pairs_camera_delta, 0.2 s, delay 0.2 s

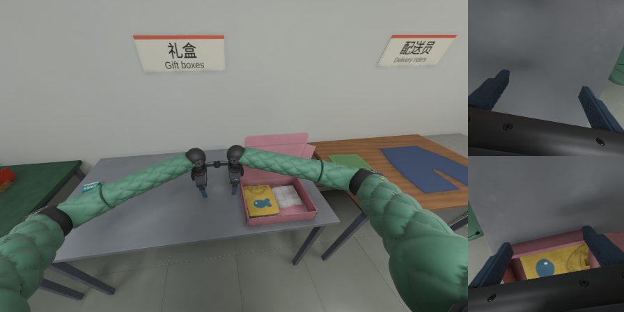R -8 149 828, -10 74 66, -13 -67 73, 100. L -150 160 813, 7 73 68, 13 67 -73, 100. Base. Camera 819, 0 -78 -63

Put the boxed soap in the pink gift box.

R: position x=-1 y=+0 z=+0 rotation rx=+0.0 ry=+0.1 rz=-0.1 | L: position x=-1 y=+0 z=+0 | base forward=-2 left=+96 turn_left=+0.2
